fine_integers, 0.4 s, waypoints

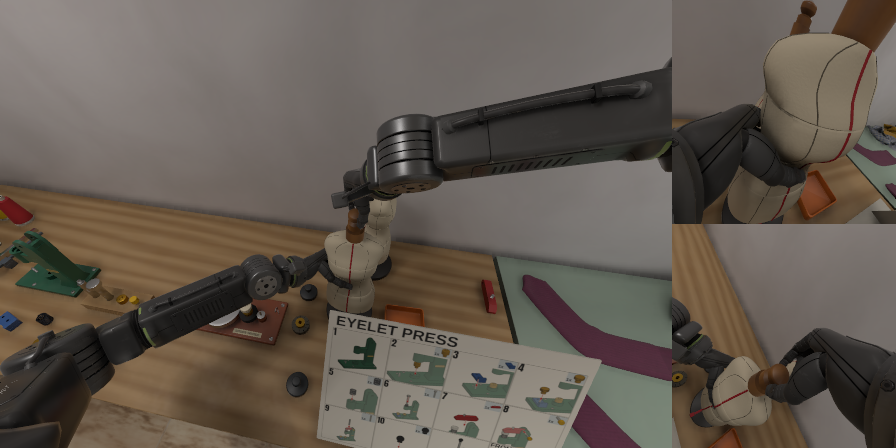R 484 -1 369, 2 -1 -100, 91 41 2, 18, tips 14 17 105, 13 58 106, 5 38 59, -9 35 52, -18 34 46. L 482 0 184, -15 -87 -47, -99 17 0, 58, tips 12 -7 105, 18 -81 107, 4 -74 106, -11 -76 102, -23 -76 91. Base. Camera 134 7 709, 69 5 -73, 8 -100 0
48354,-128,36882,16982,26183,97,1803,1376,1706,10487,1270,5783,10584,529,3754,5862,-864,3509,5175,-1836,3410,4650,48165,-5,18390,14027,-16574,8459,5772,1249,-681,10451,1820,-8058,10682,379,-7368,10594,-1132,-7564,10206,-2307,-7621,9091,0,0,0

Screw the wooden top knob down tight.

48380,-118,36801,16993,26174,96,1555,-149,1973,10456,2780,5505,10542,528,3754,5786,-871,3508,5147,-1756,3405,4592,48237,-45,18383,14057,-16579,8443,4266,1351,-3434,9958,1887,-7723,10786,411,-6414,10521,-1178,-7015,10209,-2308,-7626,9089,-3,9,-1
